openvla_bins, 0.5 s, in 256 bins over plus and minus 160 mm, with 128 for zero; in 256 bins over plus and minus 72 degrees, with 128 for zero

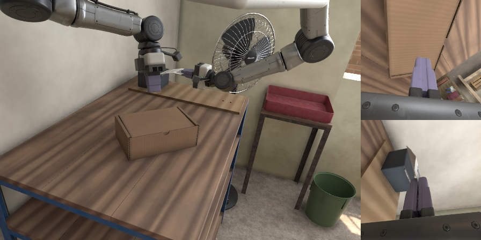R 21 -197 1110, -87 -28 39, 8 -88 -47, 0. L -82 -99 833, 8 98 18, 44 12 -89, 0. Base. Camera 1329, 8 -88 -47

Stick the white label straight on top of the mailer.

141 179 35 126 144 137 0 128 128 128 128 128 128 0 128 128 128
